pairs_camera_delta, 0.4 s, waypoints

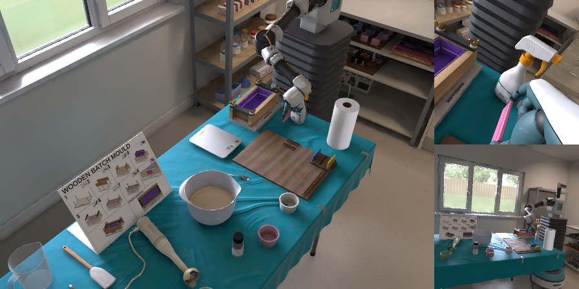R 341 -151 2112, -21 61 76, 59 -54 60, 43, tips 15 7 124, 15 87 125, 6 45 63, -10 42 56, -22 42 51. Base. Camera 1434, 0 -74 -67

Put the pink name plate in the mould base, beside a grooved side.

position x=-1 y=-1 z=+1 grip=-15 thumb thumb_x=+1 thumb_y=+14 thumb_z=+0 index index_x=+1 index_y=-14 index_z=+0 middle middle_x=+0 middle_y=+0 middle_z=+0 ring ring_x=+0 ring_y=+0 ring_z=+0 little little_x=+0 little_y=+0 little_z=+0 | base forward=-86 left=+38 turn_left=-2.0
